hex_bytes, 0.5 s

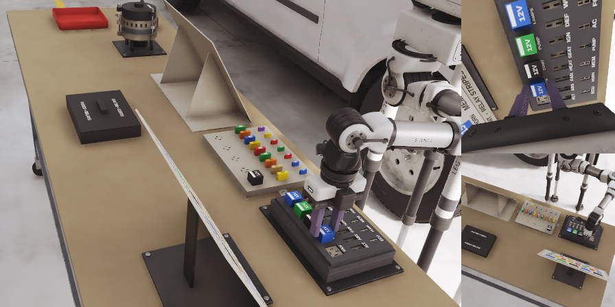R 248 630 772, 0 100 0, 91 0 42, 35. Base. Camera 687, 5 52 85, 100 -9 0

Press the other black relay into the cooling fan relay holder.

CCD798776800800800A7B800800800
